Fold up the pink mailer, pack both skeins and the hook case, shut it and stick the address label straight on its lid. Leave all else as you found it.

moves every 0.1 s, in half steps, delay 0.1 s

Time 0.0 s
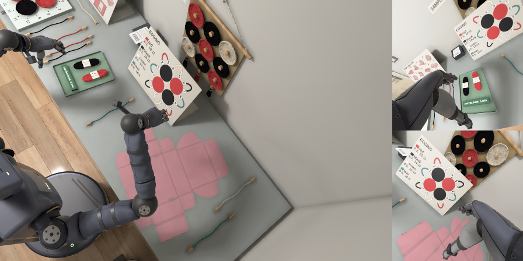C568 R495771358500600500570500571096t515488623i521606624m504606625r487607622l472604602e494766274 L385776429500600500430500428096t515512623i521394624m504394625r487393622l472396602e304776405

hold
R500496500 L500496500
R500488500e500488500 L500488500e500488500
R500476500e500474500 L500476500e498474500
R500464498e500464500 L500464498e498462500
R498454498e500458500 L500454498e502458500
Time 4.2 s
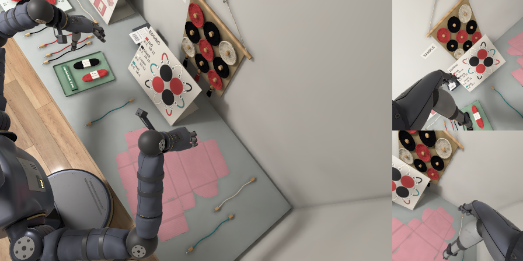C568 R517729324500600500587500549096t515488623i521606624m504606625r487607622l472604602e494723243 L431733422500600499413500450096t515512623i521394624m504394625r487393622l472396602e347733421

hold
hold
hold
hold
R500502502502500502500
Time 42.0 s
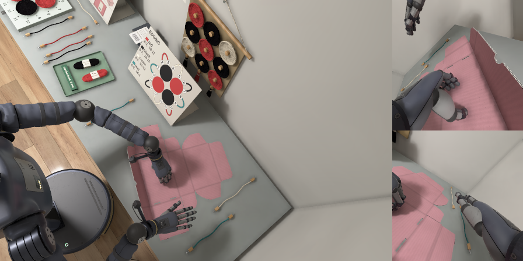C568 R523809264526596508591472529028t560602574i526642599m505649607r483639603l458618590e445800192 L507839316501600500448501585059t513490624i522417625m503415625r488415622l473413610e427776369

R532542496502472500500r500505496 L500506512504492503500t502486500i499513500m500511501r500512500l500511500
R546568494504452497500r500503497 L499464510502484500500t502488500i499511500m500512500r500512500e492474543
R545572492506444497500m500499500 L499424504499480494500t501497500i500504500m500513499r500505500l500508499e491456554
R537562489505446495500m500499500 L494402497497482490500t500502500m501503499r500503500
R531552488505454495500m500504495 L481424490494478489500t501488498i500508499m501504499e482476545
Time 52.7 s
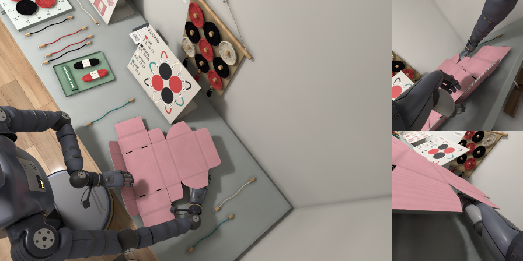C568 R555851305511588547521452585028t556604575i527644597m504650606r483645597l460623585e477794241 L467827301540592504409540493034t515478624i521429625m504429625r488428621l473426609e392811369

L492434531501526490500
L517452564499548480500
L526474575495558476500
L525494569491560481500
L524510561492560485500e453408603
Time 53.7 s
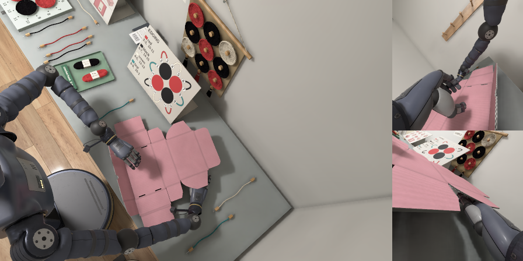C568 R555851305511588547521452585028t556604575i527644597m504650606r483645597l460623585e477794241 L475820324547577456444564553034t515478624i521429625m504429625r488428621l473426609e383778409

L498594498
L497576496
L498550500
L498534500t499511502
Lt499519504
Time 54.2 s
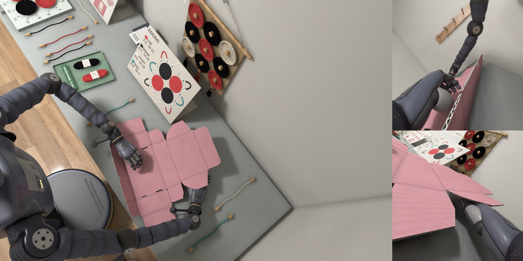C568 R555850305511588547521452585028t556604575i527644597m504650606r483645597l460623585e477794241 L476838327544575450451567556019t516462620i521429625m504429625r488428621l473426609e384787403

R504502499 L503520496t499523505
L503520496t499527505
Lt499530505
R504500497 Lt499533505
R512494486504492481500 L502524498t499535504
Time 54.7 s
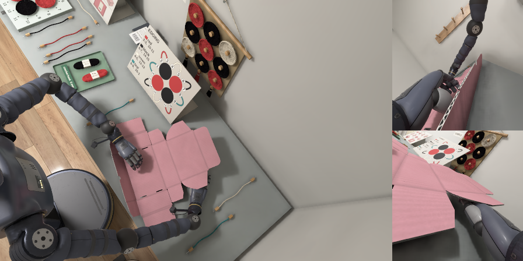C568 R555851305511588547521452585028t556604575i527644597m504650606r483645597l460623585e477794242 L476838326544575450451566557020t516463621i521429625m504429625r488428621l473426609e384787403

R526482468508478451500 L502528498t499537503
R528470468512474438500 L500530498t499539502
R515456490521480443500 L500532500t499541502
R497446508527482448500 L500534502t499542502
R485438510527482446500 Lt499543501
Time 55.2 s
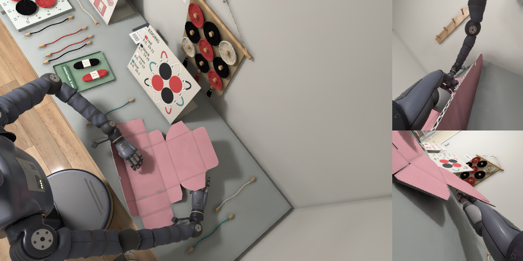C568 R560843301536573559487442580028t556604575i526643597m504650606r483645597l460623585e479792241 L476838326544574450451567556023t516467622i521429625m504429625r488428621l473426609e384787403

R477432507519478445500e473530467 Lt499544500
R466432501504472451500 Lt498545500
R457440496491468461500 Lt499543500
R449454493479468477500i501501499
R444470489474476487500i502501499 Lt500541500
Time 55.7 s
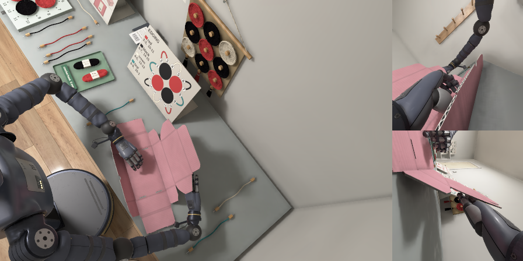C568 R551823302545547576440453565028t556604575i526643597m504650606r483645597l460623585e472798229 L476837326544575450451567557026t516469622i521429625m504429625r488428621l473426609e385786403

R441480484479486493500 Lt500540500
R439490478485492494500t502500498i500499500 Lt500539501
R441496478487496496500 Lt500538501
R444502477487498496500i499500500 Lt500538501
R453508478489502495500 Lt500537501
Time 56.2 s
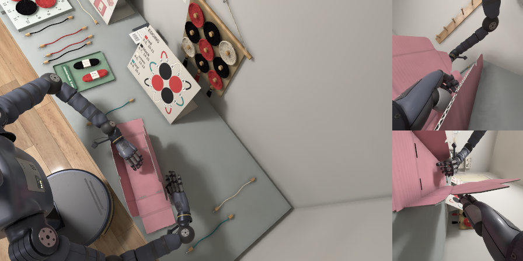C568 R535819297542556571431469566028t554604575i527643597m504650606r483645597l460623585e464801215 L476837326544575450451567557025t516468622i521429625m504429625r488428621l473426609e385786403

R461512481492504497500t503500498 Lt500536502
R468512486496504499500e471500464 Lt500536502
R492508497500500500500 Lt500535502
R530496514504494503500t503500499 Lt501535502
R568490527511494507500
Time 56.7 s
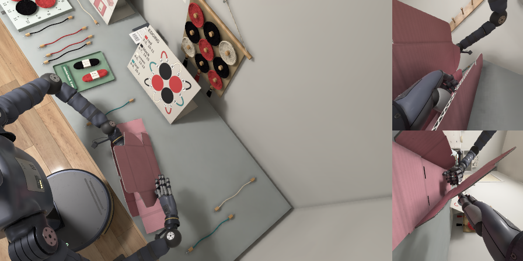C568 R526821292546560566432475569028t554604574i527644597m504650606r483645597l460623585e457802205 L476838326544575450451566557023t517467621i521429625m504429625r488428621l473426609e385786403

R588496537517496508500t502500500
R592510538521502509500 Lt501534503
R589524532526512511500t503499500
R580536522526524515500 Lt500533503
R566548513523532519500t501499501 Lt499533503
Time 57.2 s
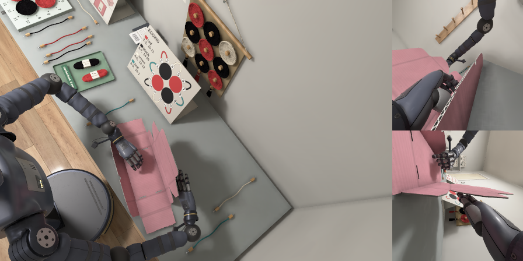C568 R549822302542549576437455564028t558604573i527644597m504650606r483645597l460623585e473798231 L476838326544575450451566557023t517466620i521429625m504429625r488428621l473426609e385787403

R547548488509536521500t498500501
R523536446485534522500 Lt498533503
R506522412467532525500t498501500e456522399
R501522403466532529500e468504395
R507536402473528540500t499500500 L498532500
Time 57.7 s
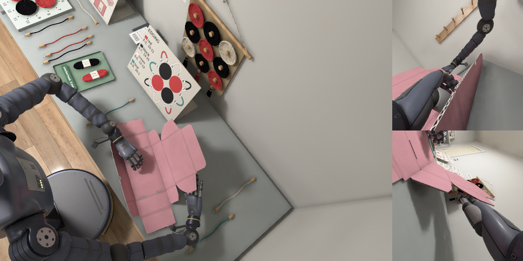C568 R557830292552561560466450580028t556604574i527644597m504650606r483645597l460623585e469801224 L476838326544575450451566557022t517466620i521429625m504429625r488428621l473426609e385787403

R511540416481522541500t500500501
R508526455491512523500
R504510487497504506500
hold
Rt499500500
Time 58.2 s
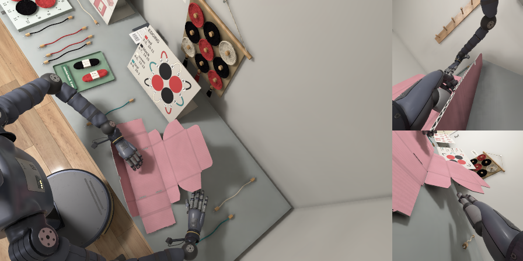C568 R557837274543580542491458590028t556604575i527644597m504650606r483645597l460623585e467798213 L476838326544575450451566557023t516466619i521429625m504429625r488428621l473426609e385787403

Lt500532503
hold
R504506503
R506506503
R506506503
Lt500531503
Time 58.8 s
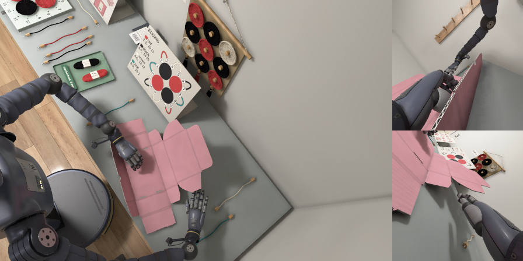C568 R557838274543580542491458590028t555604575i527644597m504650606r483645597l460623585e468798213 L476838326543575450451566557023t516467619i521429625m504429625r488428621l473426609e385786403

hold
hold
Lt500530503
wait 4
Lt500529503
hold
Rm500499500
Rm500503496
Rm500504495
Lt501528503
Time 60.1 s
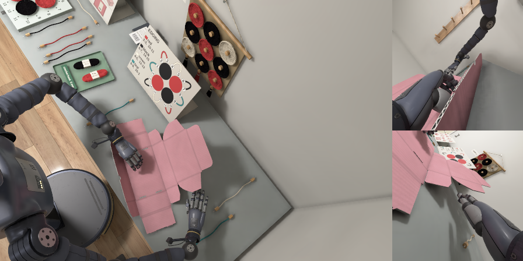C568 R557838274543580542491458590027t555604575i527644597m504648608r483645597l460623585e468798213 L476838326543575450451566557023t516466619i521429625m504429625r488428621l473426609e385786403

hold
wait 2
Rm500499500
Rm500503496
Rm500504495
hold
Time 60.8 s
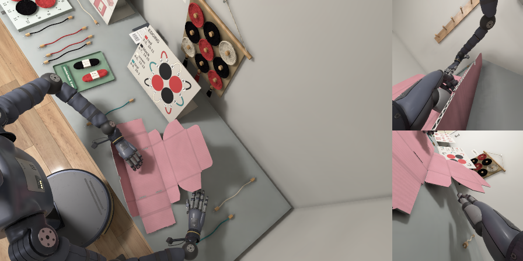C568 R557838274543580542491458590028t555604575i527644597m504649608r483645597l460623585e468798213 L476838326543575451451566557023t516466619i521429625m504429625r488428621l473426609e385786403

hold
hold
Rm500499500
Rm500503496
hold
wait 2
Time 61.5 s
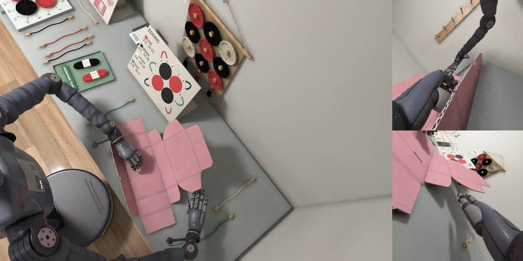C568 R557838274543580542491458590028t555604575i527644597m504649607r483645597l460623585e468798213 L476838326543575451451566557023t516466619i521429625m504429625r488428621l473426609e385786403

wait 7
Lt501527504
hold
hold
R453530478495510535500 Lt500529504
R404556460489520566500 Lt500531504
R391552470486522564500 Lt499531504
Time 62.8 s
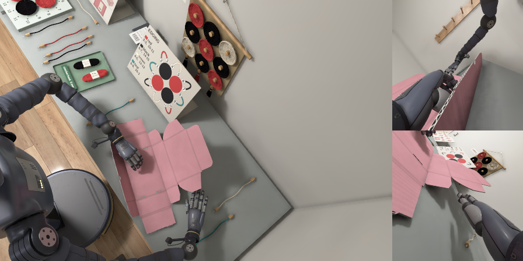C568 R553840273536585539498459591028t555604575i527644597m504650606r483645597l460623585e466798210 L476838326543575450451566557021t517465619i521429625m504429625r488428621l473426609e385787403

R404530491490516546500e463484432 Lt499532504
R417508497493508525500e463480436
R426490492497502510500
R430478493 Lt500532504
R434476501i502500500
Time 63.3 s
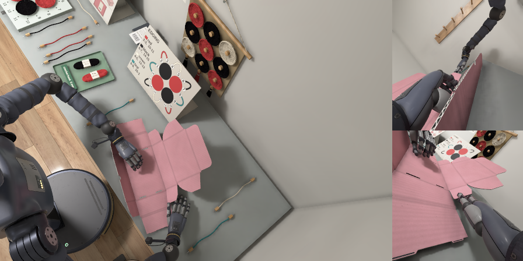C568 R524846267507595529523470592028t555604575i525644597m504650606r483645597l460623585e451793188 L476838326543575450451566557023t516467619i521429625m504429625r488428621l473426609e385787403

R442480522500496500500
R455488542500492500500
R469500555500490502500 Lt500533504
R482506561500490502500i503500500
R492510558500488500500 Lt499533504
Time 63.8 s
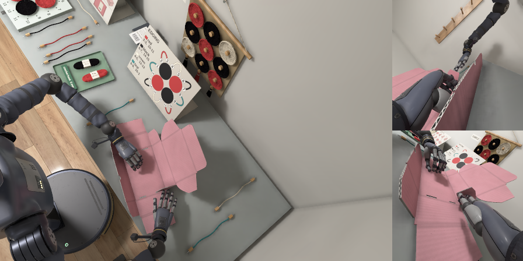C568 R511842274506595530519470593028t555604575i526643597m504650606r483645597l460623585e449791185 L476838326544575450451566557023t516467619i521429625m504429625r488428621l473426609e385787403

R498510545500490500500i500500499m501504495
R497500496500494500500i499500500m502504494
R493492444m501504494 Lt499534504
R488490407500502500500i499500500m501504494
R484492393500504500500m500500499
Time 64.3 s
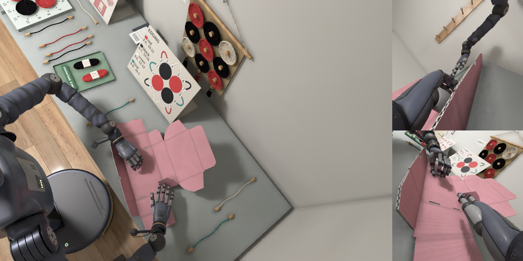C568 R509842277504595530513469594029t555604575i527644597m505651605r483645597l460623585e449792186 L476838326544575450451566557023t516466619i521429625m504429625r488428621l473426609e385787403

R468494395500506502500
R449498404498506502500m500499500e409480452 Lt499535504
R437502406498508500500m500504495e381512473
R410510413496514503500e345522488
R375520424492520503500e326500493
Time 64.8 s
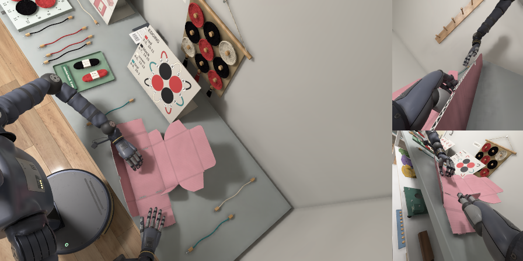C568 R497840249506595531519469593027t555604575i527643597m505648608r483645597l460623585e427785172 L476838326544575450451566557023t516467620i521429625m504429625r488428621l473426609e385787403

R362524452492520503500e325482503 Lt499535503
R369522483494516503500e332502541 Lt499536503
R412518522m500499500e381530560
R464512549m500503496e453534543
R513506553500500502500e516530514
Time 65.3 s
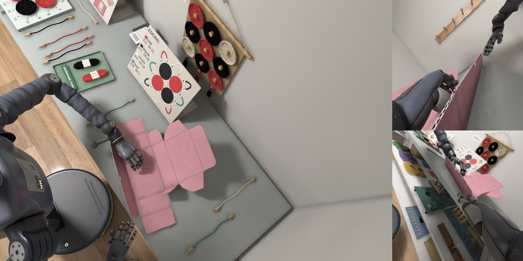C568 R465845240509596526532473591028t555604575i527643597m505649607r483645597l460623585e384788179 L476838326544575450452567557024t515468620i521429625m504429625r488428621l473426609e385787403

R546500542 Lt500534503
R561494536503500508500
R562488538504498518500
R557484547507490525500 Lt500533503
R552484554508482529500r499501499
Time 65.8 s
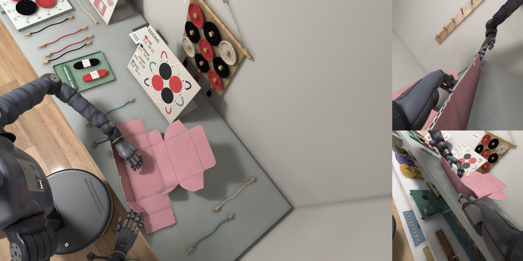C568 R474844252503596528533473590028t555604575i527643597m505650607r483644598l460623585e399796180 L476838326544575450451566557024t515467620i521429625m504429625r488428621l473426609e385787403

R540486561506474531500m499504494
R529490567505468534500m499505493 Lt500532503
R519496564502464532500m499504494
R512500557499460526500i501500500m500499500
R508504545498466518500i501500500m500499500
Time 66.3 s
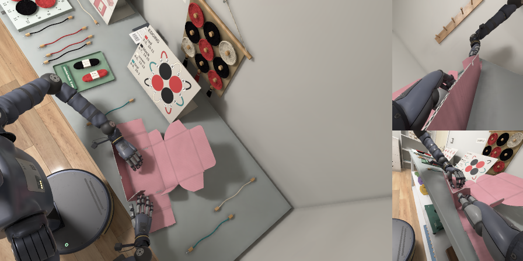C568 R482840268468590528517476596029t555604575i526643597m504651605r482645597l460623585e433800186 L476838326544575450451566557024t516467620i521429625m504429625r488428621l473426609e385787403

R506504531499474510500m500499500 Lt500531503
R530496496497482490500m500505493
R567482457492488469500
R596466421482486456500m500506492 Lt500530503
R610456403475482451500
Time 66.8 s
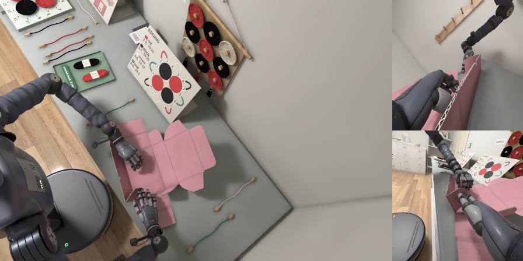C568 R489839269464592516494481598028t555604575i527643597m504649607r482645597l460623585e448799192 L476838326543575450451566557024t516467619i521429625m504429625r488428621l473426609e385786403

R593462427491478461500
R564476469515476478500 Lt500529503
R542488494525478489500m500499500
R531494502521484491500m500503496
R518500502511492494500
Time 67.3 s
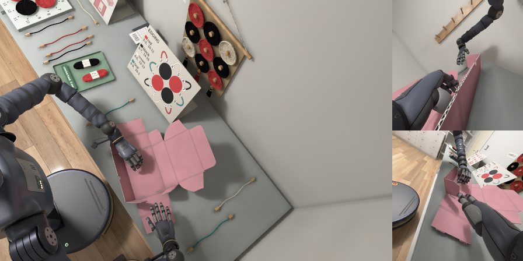C568 R510830254491599514471484594028t555604575i527643597m504650607r482645597l460623585e456791190 L476838326543575450451566557023t516467619i521429625m504429625r488428621l473426609e385786403

Lt500528503
hold
Rm500499500
Rm500503496 Lt501528504
hold
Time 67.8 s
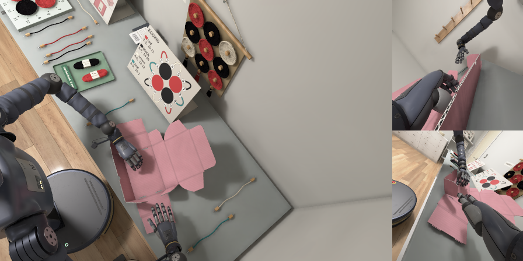C568 R512830254493598518467480592027t555604575i527643597m504648608r482645597l460623585e457791192 L476838326543575451451566557023t515466619i521429625m504429625r488428621l473426609e385786403

hold
hold
Lt500531504
Rt507496502i498497503m500500499r500499501
Rt522473516i494487513m499467518r501482515l500495505 Lt499532504
Rt518443535i491475521m500418511r503437522l504467519 Lt499532504
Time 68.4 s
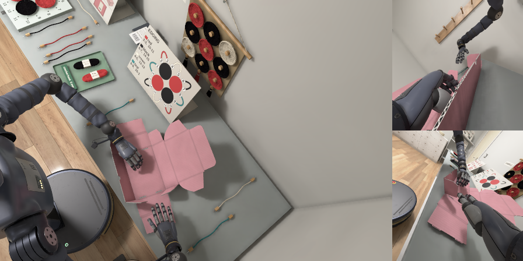C568 R512830254493598518467480592028t559601576i526641599m504648608r482644598l460623585e457791192 L476838326544575450451566557022t516466619i521429625m504429625r488428621l473426609e385787403

Rt489418545i491468522m502400473r506404493l514429507
Rt443409534i494475515m503432449r507418458l517425475 Lt500532504
Rt447437516m502475458r502459448l510451459 Lt500533504
Rt462466500r501491471l507486467
Rt487488497m500499496r501499493l504499490 Lt499533504
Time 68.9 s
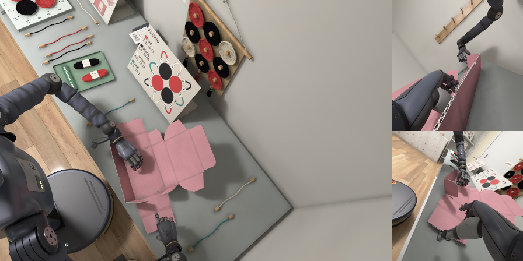C568 R512830254493598518467480592061t531500626i516607623m506544579r489541576l475539573e457791192 L476838326544575450451566557022t516466619i521429625m504429625r488428621l473426609e385787403

Rt493495498r500500497l501500495
Rt496498499m500500499 Lt499534504
Rr500500498l501500498
Rl501501499
hold
Lt499535504
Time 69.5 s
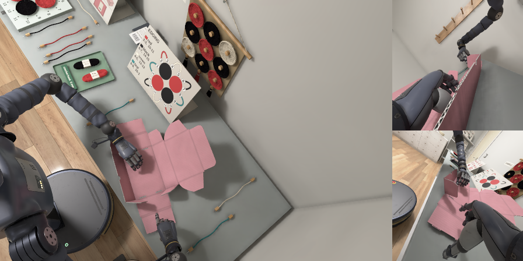C568 R512830254493598518467480592072t515488623i515606623m506544575r490540566l479539559e457791192 L476838326544575450451566557023t516466619i521429625m504429625r488428621l473426609e385787403

hold
hold
R504502501
Lt499535503
Lt499536503
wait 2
Lt499534503
R502506502t500508502i500492502
R494536499t500515501i500482499 Lt500533503
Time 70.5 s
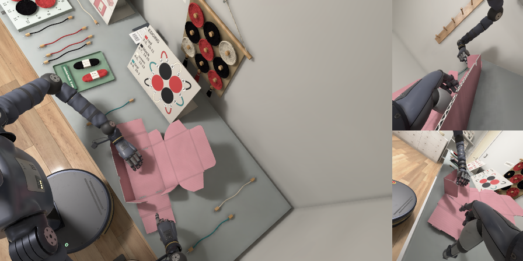C568 R512830254493598518467480592070t515489623i515604624m506544575r490540566l479539559e457791192 L476838326544575450451566557024t515468620i521429625m504429625r488428621l473426609e385787403

R486570498t500517497i500483496
R488564502t500512494i500486490 Lt500532503
R497536504t500511487i501488484
R497530508t501511486i501489488 Lt500531503
R499520508503498504500t502511489i500497493
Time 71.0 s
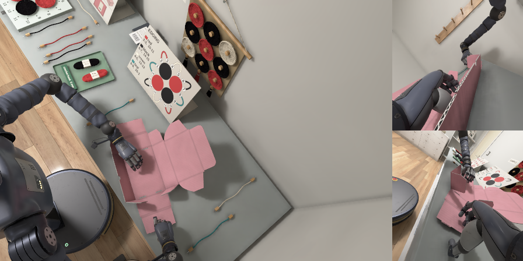C568 R510840253494598517467482593036t515511614i516578611m506544574r490540566l479539559e454794192 L476838326544575450452566557024t515468620i521429625m504429625r488428621l473426609e385787403

Rt501506495i500498499
Lt500530503
Ri501495499r500500499
R504502501i500499500r500501500
Rt500501500 Lt500529503
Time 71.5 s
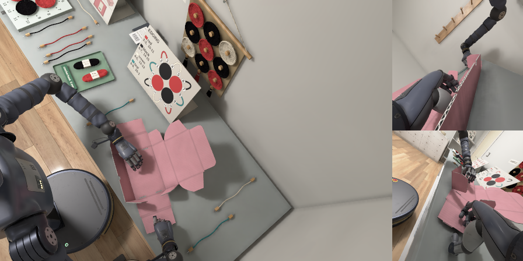C568 R509842254493598518466480592025t516518607i517573607m506544574r490540566l479539559e454795193 L476838326543575450451566557024t516467619i521429625m504429625r488428621l473426609e385786403

hold
hold
hold
Lt501528503
Rr500499500
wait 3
Lt501528504
hold
hold
Lt500529504
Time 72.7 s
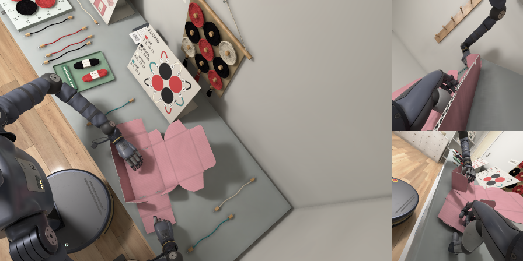C568 R510842254493598518466480592025t516519607i516574608m506544574r490540566l479539559e454795193 L476838326543575451451566557022t516465619i521429625m504429625r488428621l473426609e385786403

Lt500530504
hold
Lt500531504
R502504502 Lt499532504
R501510504
R499512508 Lt499532504
R500508512
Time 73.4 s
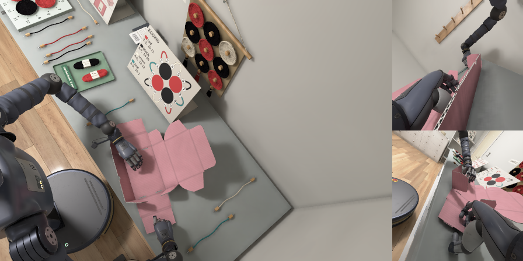C568 R509843254493598518466480592025t516519607i516574608m506544574r490540566l479539559e454795193 L476838326544575450451566557023t516466619i521429625m504429625r488428621l473426609e385787403

R498506516 L500532500t500532504
R498506516 Lt500533504
R498506512 L502532498
Rt501500500
Lt499533504
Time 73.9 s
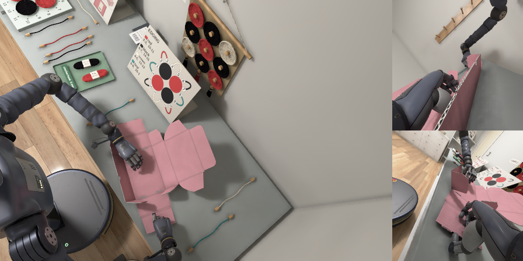C568 R508843257493598518466481592025t516519607i516574608m506544574r490540566l479539559e454796194 L476838326544575450451566557023t516467619i521429625m504429625r488428621l473426609e385787403

R503506504
hold
Lt499534504
hold
Rt500501500
Rt500501499
hold
Rt501501499 Lt499534503
Rt502501500 Lt499535503
hold
L500534500
hold
Lt500533503
Lt500532503
hold
Lt500531503
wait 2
Lt500530503
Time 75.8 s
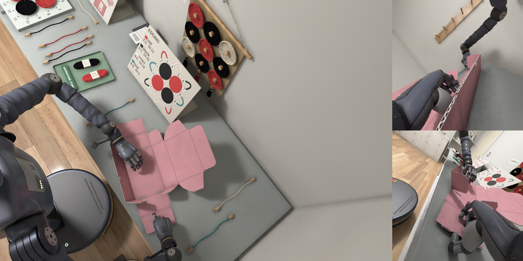C568 R508843257493598518466480592025t517519606i516574608m506544574r490540566l479539559e454796194 L476838325543575450451566557025t515468619i521429625m504429625r488428621l473426609e385786403

hold
Lt501529503
hold
Rt502501500
Lt501528503
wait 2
Lt501527503
hold
R501504504
R499502506 L500534500t501527504
R499500508 L502534498t501526504
R499496508502500502500t501501500
R499494510 L501532496
R499494510504500501500 Lt500528504
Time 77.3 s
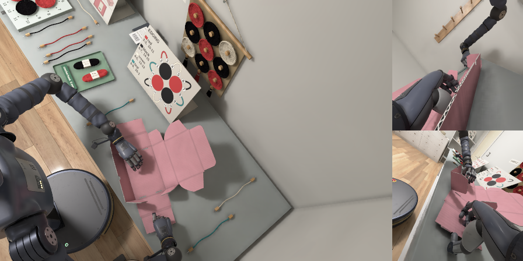C568 R508842257493598519466480592026t518518607i516574608m506544574r490540566l479539559e454796194 L476838326543576451451565557023t516467619i521429625m504429625r488428621l473426609e385786403

R497492510506500503500 Lt500529504
R497490510506500503500 Lt500530504
R497488510506500503500t500503499
R498486512506500503500t500504499 Lt501530504
R498490512504500503500
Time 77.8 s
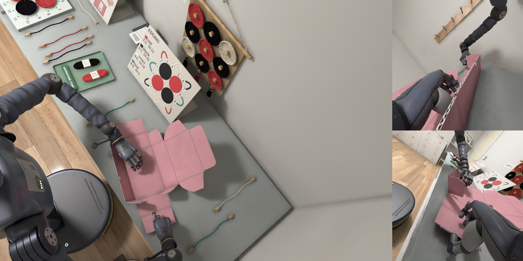C568 R508838258491597524467475591027t518517607i516574608m506544574r490540566l479539559e454796194 L476838325543575451451566557025t515469619i521429625m504429625r488428621l473426609e385786403

R499496510t501504499
Lt501530504
Rt502505499
hold
Rt501505499
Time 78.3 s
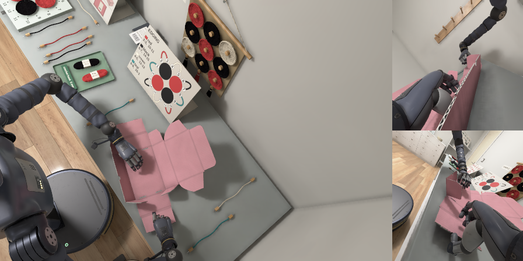C568 R508836259491596525467473591026t518518607i516574608m506544574r490540566l479539559e454796194 L476838325543575451451566557025t515469619i521429625m504429625r488428621l473426609e385786403

Rt501505498
Rt501506498
hold
hold
hold
R496498515 Lt501531504
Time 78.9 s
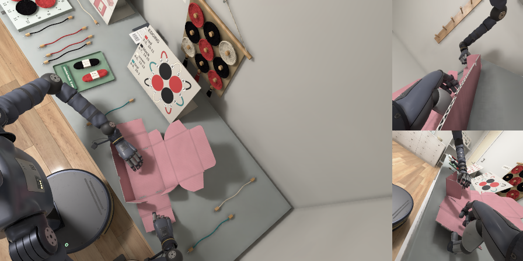C568 R508836259491596525467473591024t519520606i516574608m506544574r490540566l479539559e454796194 L476838325543575451451566557025t515469619i521429625m504429625r488428621l473426609e385786403

R495490521 L500534502
R493486523
R497484521t500502500 L501534504
R498484516489500495500t500500501 L499534504
R498490514477500491500 L499534504t500532504
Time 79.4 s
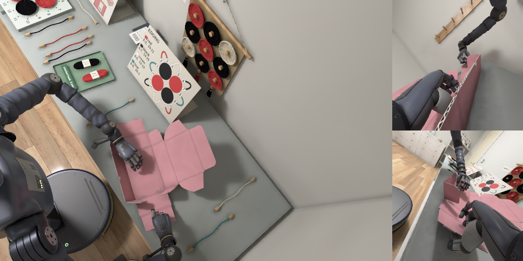C568 R506833262490596525467473590022t519522605i516574608m506544574r490540566l479539559e454796194 L476838326543575450451566557024t515468619i521429625m504429625r488428621l473426609e385786403

R496494519470500490500t499499501
R497494521468502490500t498499500
R497494521470502490500
R497496523474500489500 L499532504
R499498520479498493500t499499500
